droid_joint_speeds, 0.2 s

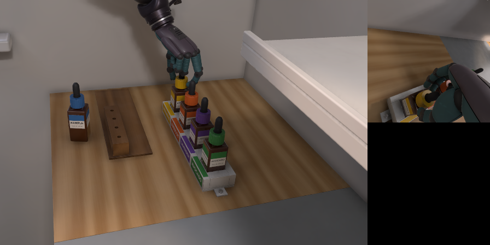R joints 1 59 -20 71 -27 47 96, 640 -230 120, 0 0 -100, 4 -100 0, 38, tips 15 20 124, 24 74 125, 6 73 125, -10 40 62, -22 40 56. Torso joints 790. Base. Camera -84 -709 534, 71 46 -53, 57 -82 7

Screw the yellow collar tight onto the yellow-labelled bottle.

[0.56, -0.36, 0.46, 0.64, -0.60, -1.52, -1.49, 0.60, 0.000, 0.000, 0.000, 0.000, 0.000, 0.000, 0.000, 0.000, 0.000, 0.000, 0.000, 0.005, 0.000, 0.000, 0.000, 0.000, 0.000, 0.000, 0.00]
